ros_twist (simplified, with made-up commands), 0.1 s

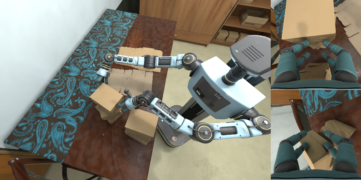R 664 -446 220, 66 49 -56, -55 -19 -81, 44, tips 19 -30 131, 19 30 131, -19 30 131, -19 -30 131. L 574 -234 224, 47 -43 -77, -86 -42 -29, 33, tips 19 25 131, 19 -25 132, -19 -24 131, -19 24 131. Camera 669 71 961, -26 -43 -86, -87 49 2

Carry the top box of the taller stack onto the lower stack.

right_twist: {linear: {x: 0.003, y: 0.002, z: -0.042}, angular: {x: 0.00, y: 0.00, z: 0.00}}
right_gripper: {position: 0.044}
right_thumb: {thumb_x: 0.000, thumb_y: 0.000, thumb_z: 0.000}
right_index: {index_x: 0.000, index_y: 0.000, index_z: 0.000}
right_middle: {middle_x: 0.000, middle_y: 0.000, middle_z: 0.000}
right_ring: {ring_x: 0.000, ring_y: 0.000, ring_z: 0.000}
left_twist: {linear: {x: 0.001, y: -0.005, z: -0.037}, angular: {x: 0.00, y: 0.00, z: 0.00}}
left_gripper: {position: 0.035}
left_thumb: {thumb_x: 0.000, thumb_y: 0.000, thumb_z: 0.000}
left_index: {index_x: 0.000, index_y: 0.000, index_z: 0.000}
left_middle: {middle_x: 0.000, middle_y: 0.000, middle_z: 0.000}
left_ring: {ring_x: 0.000, ring_y: 0.000, ring_z: 0.000}
